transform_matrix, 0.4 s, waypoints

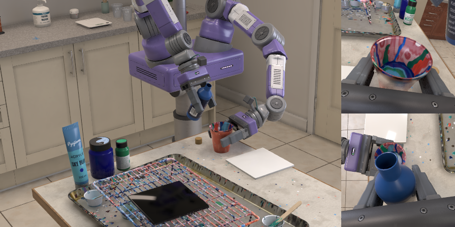R 453 -250 148, 52 7 -85, 15 -99 1, 50. L 499 -236 49, -17 -95 -26, -98 17 0, 74. Camera 1818 -1295 819, -77 51 -37, 57 82 -4
right matrix: 0.839 0.145 0.524 0.453 0.128 -0.989 0.069 -0.250 0.529 0.009 -0.849 0.148; gripper: 0.050
left matrix: -0.047 -0.985 -0.167 0.499 -0.255 0.174 -0.951 -0.236 0.966 -0.003 -0.259 0.049; gripper: 0.074

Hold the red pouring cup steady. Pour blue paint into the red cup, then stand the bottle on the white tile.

right matrix: 0.933 0.157 0.324 0.433 0.147 -0.988 0.056 -0.233 0.329 -0.005 -0.944 0.114; gripper: 0.046
left matrix: -0.053 -0.983 -0.173 0.500 -0.259 0.181 -0.949 -0.236 0.964 -0.006 -0.265 0.049; gripper: 0.073
